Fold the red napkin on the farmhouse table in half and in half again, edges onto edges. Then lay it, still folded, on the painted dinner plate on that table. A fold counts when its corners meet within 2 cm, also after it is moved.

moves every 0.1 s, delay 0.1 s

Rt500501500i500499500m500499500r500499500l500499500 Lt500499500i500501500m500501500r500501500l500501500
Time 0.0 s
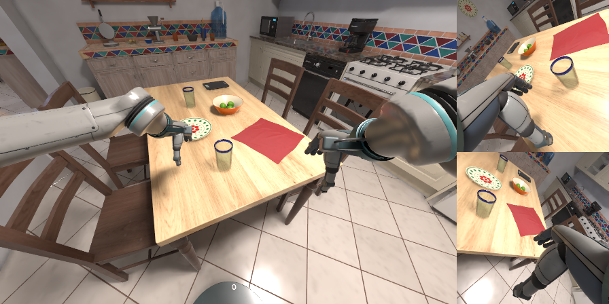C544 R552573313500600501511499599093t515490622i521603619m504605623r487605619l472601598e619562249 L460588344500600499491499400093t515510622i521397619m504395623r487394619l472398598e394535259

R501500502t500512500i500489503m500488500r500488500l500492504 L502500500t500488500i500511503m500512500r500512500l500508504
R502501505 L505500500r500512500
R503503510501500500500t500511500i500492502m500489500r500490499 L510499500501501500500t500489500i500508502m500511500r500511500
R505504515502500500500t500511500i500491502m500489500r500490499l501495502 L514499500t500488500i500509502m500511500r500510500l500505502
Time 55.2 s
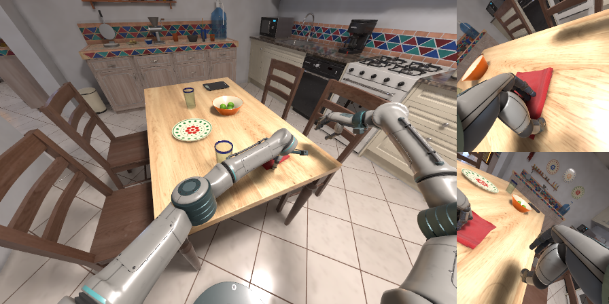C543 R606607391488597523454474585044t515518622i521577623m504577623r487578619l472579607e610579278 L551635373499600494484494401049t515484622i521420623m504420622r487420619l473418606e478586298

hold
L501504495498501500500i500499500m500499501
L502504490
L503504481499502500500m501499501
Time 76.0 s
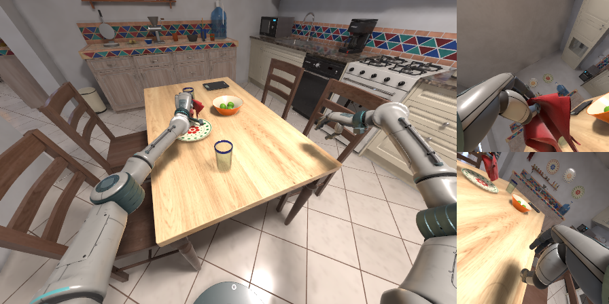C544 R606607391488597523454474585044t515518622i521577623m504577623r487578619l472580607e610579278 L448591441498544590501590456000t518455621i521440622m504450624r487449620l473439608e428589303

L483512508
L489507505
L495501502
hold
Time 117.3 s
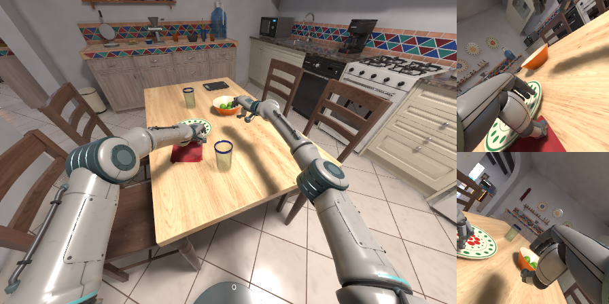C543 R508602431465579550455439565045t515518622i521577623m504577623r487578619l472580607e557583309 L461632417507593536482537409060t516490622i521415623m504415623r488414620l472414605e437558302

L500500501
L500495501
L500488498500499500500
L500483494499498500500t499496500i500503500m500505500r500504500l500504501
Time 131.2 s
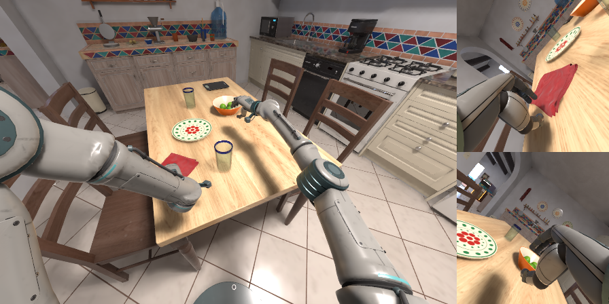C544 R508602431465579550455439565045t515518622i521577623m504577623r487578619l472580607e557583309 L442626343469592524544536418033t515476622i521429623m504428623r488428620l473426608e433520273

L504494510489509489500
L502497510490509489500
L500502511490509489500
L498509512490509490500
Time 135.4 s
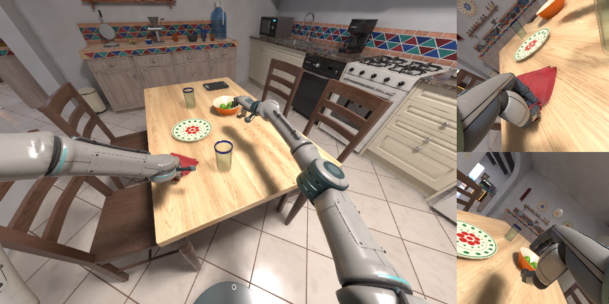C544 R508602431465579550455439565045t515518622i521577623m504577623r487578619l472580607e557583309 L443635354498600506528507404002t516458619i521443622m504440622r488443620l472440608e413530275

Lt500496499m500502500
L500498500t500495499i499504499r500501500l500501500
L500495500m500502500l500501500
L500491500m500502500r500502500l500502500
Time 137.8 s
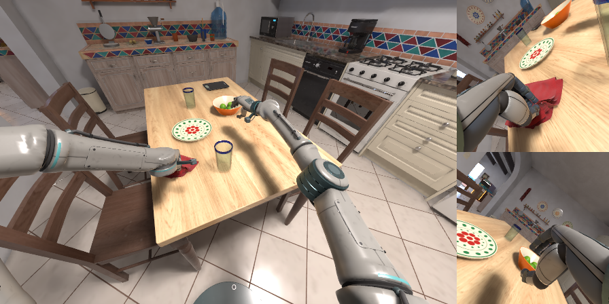C544 R508602431465579550455439565045t515518622i521577623m504577623r487578619l472580607e557583309 L444629357497599511527512405000t516457620i521442622m504443622r488447620l472446607e415527273

L500509501
L499508505
L498506507
L498504508
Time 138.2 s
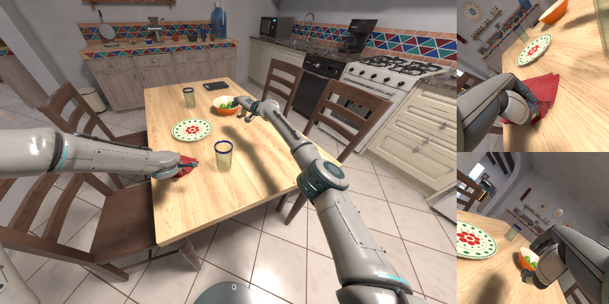C544 R508602431465579550455439565045t515518622i521577623m504577623r487578619l472580607e557583309 L444633358497599510528511404000t516457620i521442622m504443622r488447620l472446607e415529276

L498503508
L498502508
L498502506
L498501505
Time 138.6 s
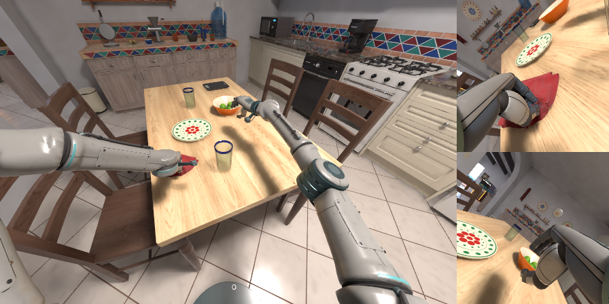C544 R508602431465579550455439565045t515518622i521577623m504577623r487578619l472580607e557583309 L443634362497599510528511404000t516457620i521442622m504443622r488447620l472446607e416531278

hold
hold
hold
L499502501496500499500
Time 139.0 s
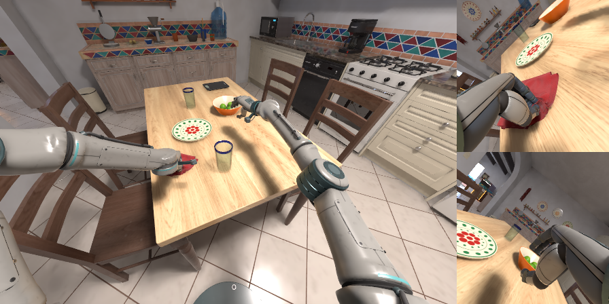C544 R508602431465579550455439565045t515518622i521577623m504577623r487578619l472580607e557583309 L442634362497599510528511404000t516457620i521442622m504443622r488447620l472446607e416531278

L499503501493500498500
L500503502492500498500
L500503501493500498500
L501502498496500499500t500497499i500504499m500501499r500498500l500498500
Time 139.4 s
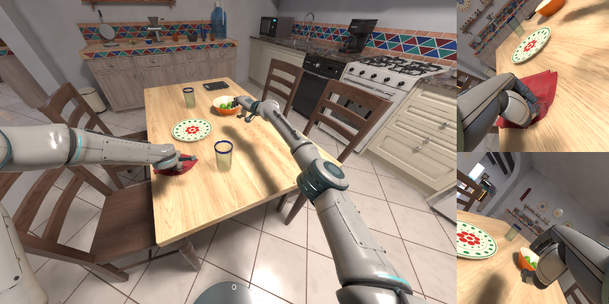C544 R508602431465579550455439565045t515518622i521577623m504577623r487578619l472580607e557583309 L442635363500600500528500404000t515457620i521442622m504443622r488447620l472446607e417532279

L502502495t500506501i500498501m500496500r500493500l500495501
L502502494t500511502i500495501m500494500r500492500l499489501
L501501495t500514502i500493501m500493501r500490500l500490500
L500501497t500514502i500493501m500493501r500490499l501493500
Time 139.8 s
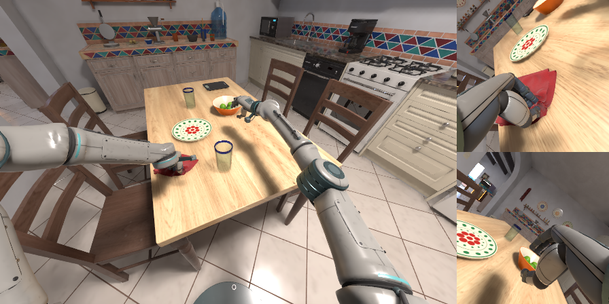C544 R508602431465579550455439565045t515518622i521577623m504577623r487578619l472580607e557583309 L443635361500600499528499404012t515465621i521438623m504437622r488440620l471436608e417531279

L500502497t499512501i500495500m500493501r500491500l501493500
L501502497t499512500i500496500m500492500l500493500
L501502497t500511500i500496500m500492500r500496500l500495500
L501502497t500509500i500496500m500491500r500497500l500496500
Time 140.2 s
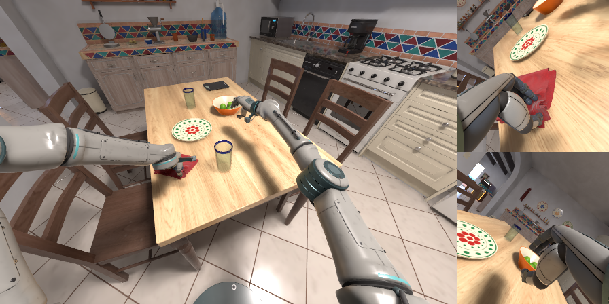C544 R508602431465579550455439565045t515518622i521577623m504577623r487578619l472580607e557583309 L443635360500600499528499404032t515478622i521432623m504431622r488431619l472428608e417531278

L500501497t500504500i500496500m500492501r500497500
L500501498t500497500
Lt500497500i500501500m500495501r500503500l500502500
Lt501492499i500505499m500500501r500505500l500505500
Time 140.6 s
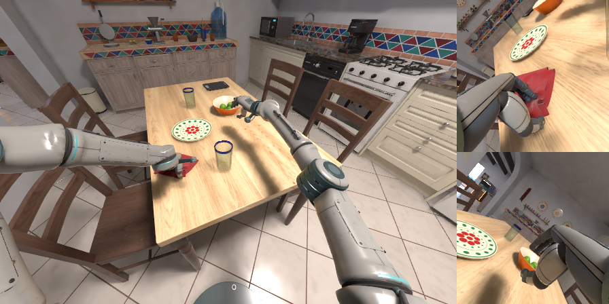C544 R508602431465579550455439565045t515518622i521577623m504577623r487578619l472580607e557583309 L444635359500600499528499404038t515479622i521428623m504425622r488429619l472427608e416530278

Lt501489498i500508499m500503500
Lt501488498i500507499
Li500505499m500503499r500501500l500501500
Li500503500m500503500r500502500l500502500
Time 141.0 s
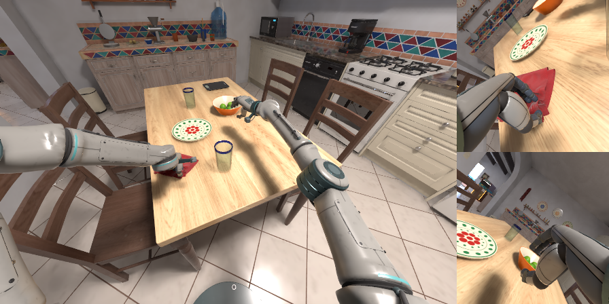C544 R508602431465579550455439565045t515518622i521577623m504577623r487578619l472580607e557583309 L444635359500600499528499404021t516468620i521436622m504428622r488433619l472432608e416530278

Li500502500m500503500r500503500l500503500
Li500502500m500503500
Lt500501500i500501500r500503500l500503500
Lt499502501
Lt499503502i500499501
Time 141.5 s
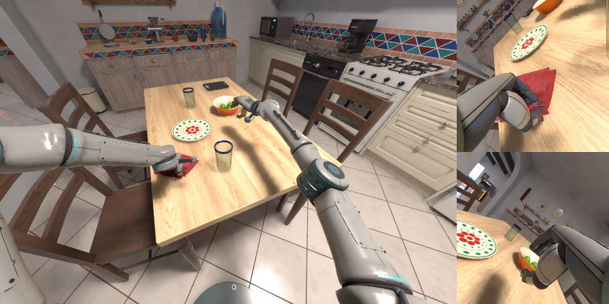C544 R508602431465579550455439565045t515518622i521577623m504577623r487578619l472580607e557583309 L444635359500600499528499404018t516467620i521439622m504431622r488437619l472436608e416530278

Lt499504502m500500501
Lm500501501r500501500l500501500
Lt500501500r500502500l500502500
Li500501500m500502500r500502500
L499501500495500499500i501500500r500501500
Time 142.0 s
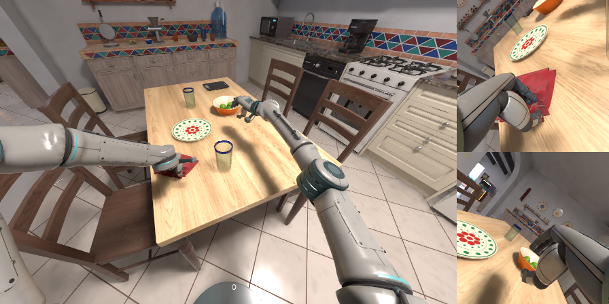C544 R508602431465579550455439565045t515518622i521577623m504577623r487578619l472580607e557583309 L443635359500600499528499404021t515470621i521438623m504431623r488439619l472437608e416530278

L499499501490500497500t500501500i500498500r500497500l500497500
L499498503487500496500i500495500r500494500l500493500
L499498503487500496500t500499500i500498500m500501500r500497500l500497500
L499499503490500497500t500498500i500503499m500499500r500503500l500503500
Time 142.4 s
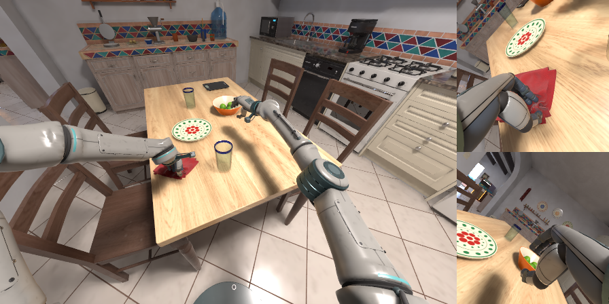C544 R508602431465579550455439565045t515518622i521577623m504577623r487578619l472580607e557583309 L443634359504599484528484405022t515471621i521435623m504433622r488436619l472433608e414534280

L499499504494500498500t501494499i500507499m500501500
L499500504t501490497i500508498m500502499
L499501504t501490497
L499501505i500504499r500501500l501501500
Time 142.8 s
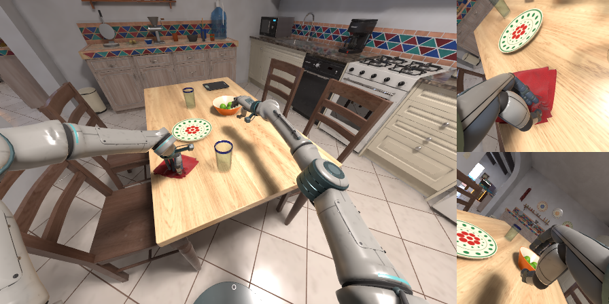C544 R508602431465579550455439565045t515518622i521577623m504577623r487578619l472580607e557582309 L443634360507597476527475407010t516464620i521443621m504435622r488439619l472438608e413536281

L499501505
L499500504m500501501l500501500
Lr500501500l500501500
L500500500504500501500t500498499i500502499l500502500
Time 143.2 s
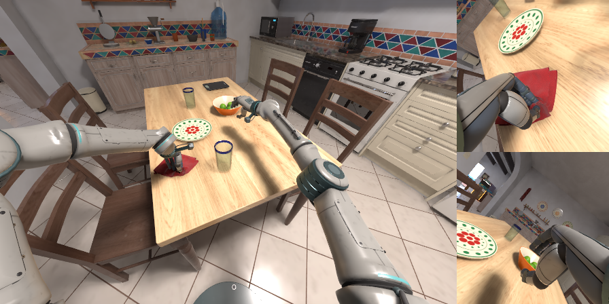C544 R508602431465579550455439565045t515518622i521577623m504577623r487578619l472580607e557582309 L443634362507597477527476407005t516460619i521444621m504436622r488440619l472439608e413537282

L500501498510500503500t500497500m500501500r500502500
L501501497513500504500i500503500
L502502497515500504500
L501503497515500504500t500497499m500501500r500501500l500501500
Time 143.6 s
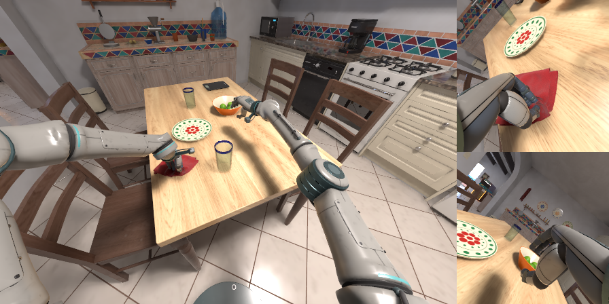C544 R508602431465579550455439565045t515518622i521577623m504577623r487578619l472580607e557583309 L443635362502600492528491404004t516459619i521444621m504437622r488442619l473440608e417531279

L501503496513500504500t500495499i499505499m500503500r500503500l500503500
L501501498509500502500i499506498
Lm500503499r500503500l500503500
Lt501495498
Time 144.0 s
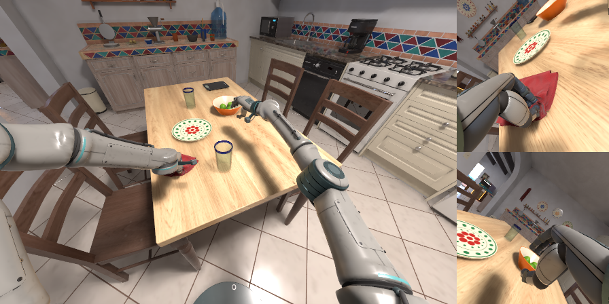C544 R508602431464579550455439565045t515518622i521577623m504577623r487578619l472580607e557583309 L443635361498600508527508404002t516458619i521444621m504439622r488445619l473443608e420529279

Lm500502500
hold
hold
L500500500501500501500
L500497501503500501500
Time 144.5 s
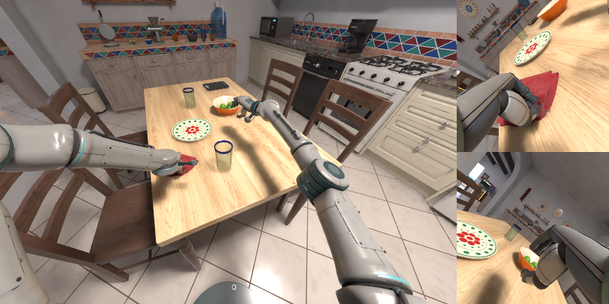C544 R508602431465579550455439565045t515518622i521577623m504577623r487578619l472580607e557583309 L443635361498600508528509404001t516458619i521443621m504441622r488446619l472444607e420529279

L499495502504500501500
L497495504503500501500
L496497506
L495499507
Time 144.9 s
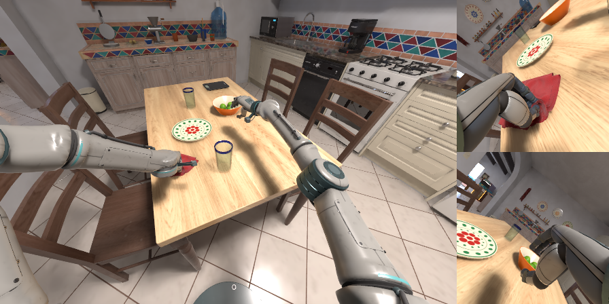C544 R508602431465579550455439565045t515518622i521577623m504577623r487578619l472580607e557583309 L442633363496599513527513405001t516458619i521443621m504441622r488446619l472444607e419529278

L496502506498500499500
L497503505495500498500
L498504504493500498500
L499504503493500498500e509500504
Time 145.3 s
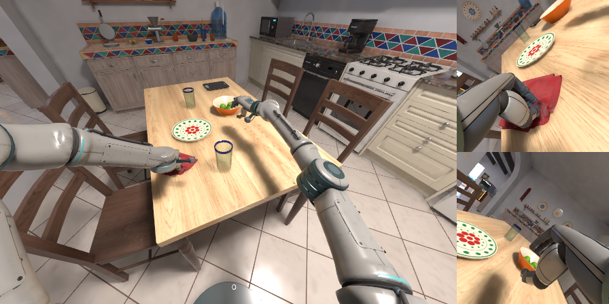C544 R508602431465579550455439565045t515518622i521577623m504577623r487578619l472580607e557583309 L440634365498600508527508404001t516458619i521443621m504441622r488446619l472444607e420530279

L500503501495500499500t500497499i500505499r500499500l500499500
L501501499497500499500t500502501i501500500m500498500r500495500l500495500
L501501498t499509502i500495501m500496501r500492500l499492501
L500501498500500500500t499508503m500498501l500494500
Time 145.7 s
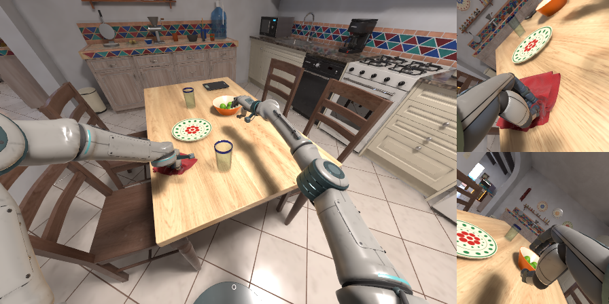C544 R508602431465579550455439565045t515518622i521577623m504577623r487578619l472580607e557582309 L441635365500600501528501404002t516459620i521443622m504440622r488443619l472442608e422529280

L501501497t499512502i500492501m500495500r500492500l500493500
L501501497t500509502i500497500m500497500r500497500l501497500
Lt500514501i500495500m500494500r500495500l500494500
L500502498t500511501i500498500m500498500r500498500l500498500
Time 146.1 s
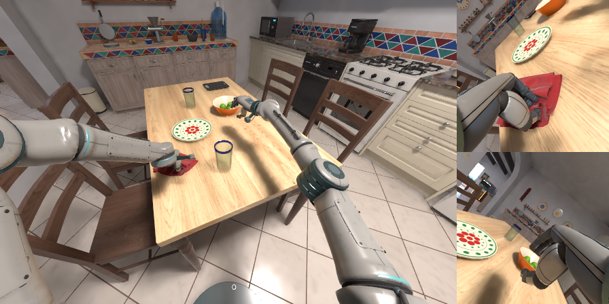C544 R508602431465579550455439565045t515518622i521577623m504577623r487578619l472580607e557582309 L441635364500600501528501404016t515468621i521437623m504436622r488436619l473434608e422529280

L500502497t500513501i500495500m500495500r500495500l500495500
L500502497t500511501i500496500l500496500
L501502497t500511501i500495500m500495500r500495500l500495500
L501502497t501510500i500495500m500496500r500496500l500496500
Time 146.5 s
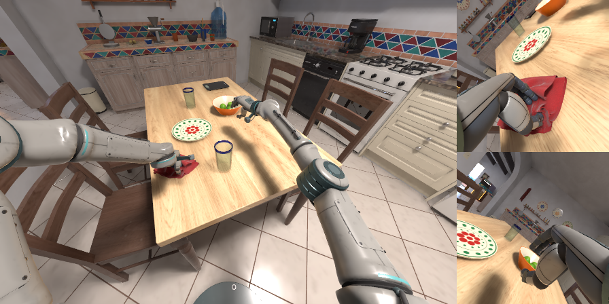C544 R508602431465579550455439565045t515518622i521577623m504577623r487578619l472580607e557582309 L441635363500600501528501404032t515478622i521431623m504431622r488431619l472429608e422528279

L501502497t501509500m500496500r500496500l500497500
L500502497t501509500i500496500m500496500r500496500l500496499
L500502498t500506500i500499500m500500501r500503500l500503500
L500502498t500496500i500503500m500502500r500506500l500505500
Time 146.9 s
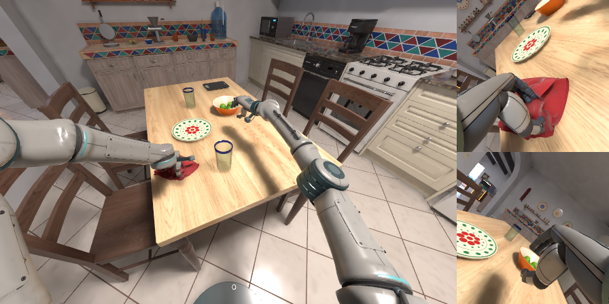C544 R508602431465579550455439565045t515518622i521577623m504577623r487578619l472580607e557582309 L441635362500600501528501404043t516484621i521426623m504426622r488426619l472424608e422528279

L501502497t500490499i500506499m500504499
Lt500489499i500506499
L501502498t500494500i500503500
L501501498t500499500m500502500r500502500l500502500
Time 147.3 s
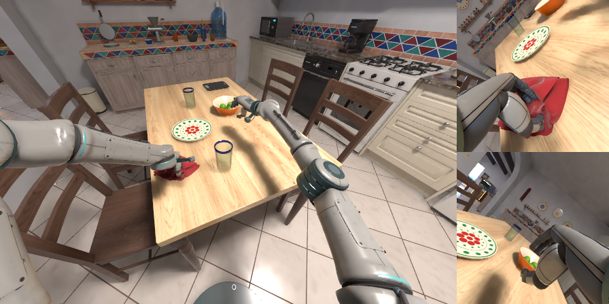C544 R508602431465579550455439565045t515518622i521577623m504577623r487578619l472580607e557582309 L442635361500600501528501404030t515476620i521432622m504430622r488432619l472430608e422528278

L500501498t500501501r500503500l500504500
L500501498t500502501i500501500m500502501r500504500l500504500
Lt500503501l500504500
Lt500503501m500502500r500502500
